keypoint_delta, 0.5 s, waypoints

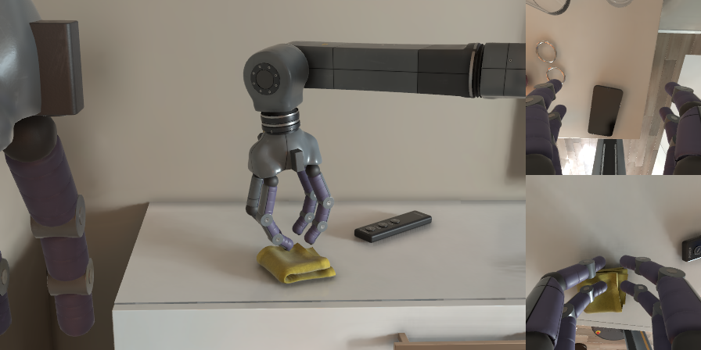R 54 399 984, 13 99 5, 91 -14 38, 20, tips 22 -20 176, 22 19 176, -22 20 176, -22 -20 175. L -115 169 219, 0 100 0, -5 0 100, 151, tips 22 88 176, 22 -88 176, -22 -88 176, -22 88 176. Camera 444, 0 29 96, 100 -1 0

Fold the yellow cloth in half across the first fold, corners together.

R501510500494500498502500502t500499500i500501500m500501500r500499500 L501500500
